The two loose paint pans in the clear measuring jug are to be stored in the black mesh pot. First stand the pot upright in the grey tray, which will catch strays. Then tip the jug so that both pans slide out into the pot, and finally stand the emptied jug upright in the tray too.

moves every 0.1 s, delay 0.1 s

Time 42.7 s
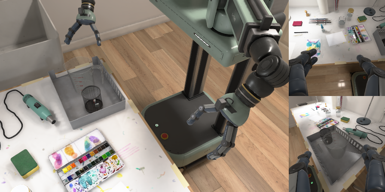C548 R430674491491556418401500511126t500425645i512574646m488573647e459632542 L540647345441577476462500593101t500560646i512441647m488442647e577602384

hold
hold
hold
hold
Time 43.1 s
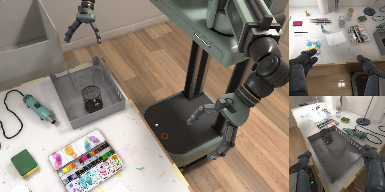C548 R430673492491556418401500511126t500425645i512574646m488573647e459632542 L540647345441577476462500593101t500560646i512441647m488442647e577602384

hold
hold
hold
hold
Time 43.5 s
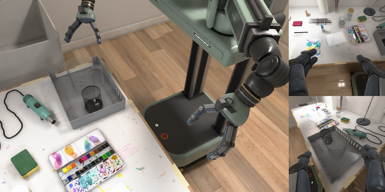C548 R430673492491556418401500511126t500425645i512574646m488573647e459632542 L540647345441577476462500593101t500560646i512441647m488442647e577602384

hold
hold
hold
hold
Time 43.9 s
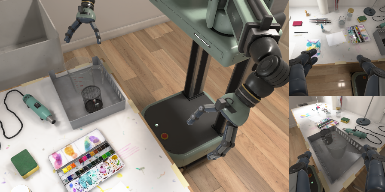C548 R430673492491556418401500511126t500425645i512574646m488573647e459632542 L540647345441577476462500593101t500560646i512441647m488442647e577602384

done
